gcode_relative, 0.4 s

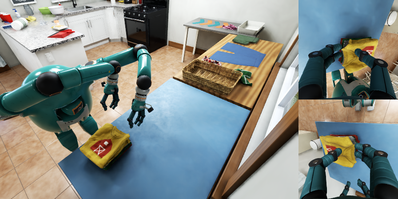R 324 153 977, 5 -40 -92, -10 91 -40, 31, tips 0 -25 145, 12 23 147, -12 24 147. L 509 180 949, 6 -44 -90, 10 -89 44, 31, tips 0 25 145, 12 -24 146, -12 -24 146. Base. Camera 924 -126 1574, -52 54 -66, 73 68 -3

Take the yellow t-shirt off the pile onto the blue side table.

T1 G91 G1 X1.6 Y-15.3 Z-30.9 A2.1 B0.0 C0.3 S31.8
T2 G91 G1 X-4.7 Y-15.0 Z-21.0 A4.5 B0.8 C0.0 S32.0
